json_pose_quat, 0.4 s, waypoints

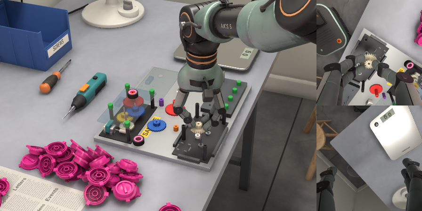R 621 -18 216, 0 0 -100, 0 100 0, 126, tips 0 -75 146, 12 74 147, -12 74 147. L 246 414 83, 2 2 -100, 48 87 3, 12, tips 0 13 145, 12 -16 147, -12 -16 147. Base. Camera -415 923 735, 69 -43 -59, -55 -83 -4
{"right": {"position": [0.621, -0.018, 0.216], "rotation": [0.001, 0.000, -1.000, 0.001], "gripper": 0.126, "thumb": [0.000, -0.075, 0.146], "index": [0.012, 0.074, 0.147], "middle": [-0.012, 0.074, 0.147]}, "left": {"position": [0.246, 0.414, 0.083], "rotation": [0.005, 0.250, 0.968, 0.014], "gripper": 0.012, "thumb": [0.000, 0.013, 0.145], "index": [0.012, -0.016, 0.147], "middle": [-0.012, -0.016, 0.147]}, "base": [0.000, 0.000, 0.000]}

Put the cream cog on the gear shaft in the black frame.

{"right": {"position": [0.622, -0.018, 0.216]}, "left": {"position": [0.241, 0.408, 0.080], "rotation": [0.005, 0.285, 0.958, 0.013], "gripper": 0.000, "thumb": [0.000, 0.002, 0.140], "index": [0.012, -0.006, 0.143], "middle": [-0.012, -0.005, 0.143]}}
